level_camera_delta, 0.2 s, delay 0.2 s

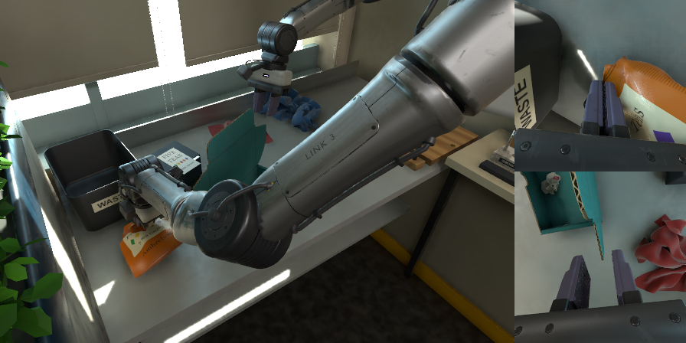R 24 461 814, -15 95 -27, -85 1 52, 29. L -266 626 586, -24 94 25, 64 34 -68, 2. Camera 683, 0 64 77, 100 -1 0

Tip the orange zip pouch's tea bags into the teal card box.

R500500500 L500500500500500500527
